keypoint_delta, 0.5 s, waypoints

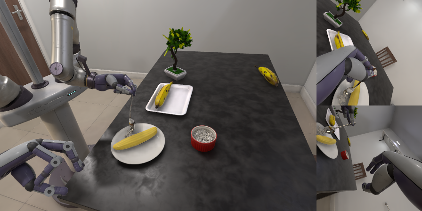R -211 338 221, 80 58 -17, 53 -54 65, 41, tips 16 23 136, 25 80 138, 6 80 138, -11 31 88. L -118 339 554, 68 15 -72, -69 -20 -69, 0, tips 16 -45 136, 23 -57 138, 5 -58 137, -11 -28 70. Camera 523, -4 59 80, 100 6 0

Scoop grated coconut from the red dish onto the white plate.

R500500500503498503498502497t500499500i500499500r500500500 L474481443497535507499521505t504471486i498522489m500513493r500500500
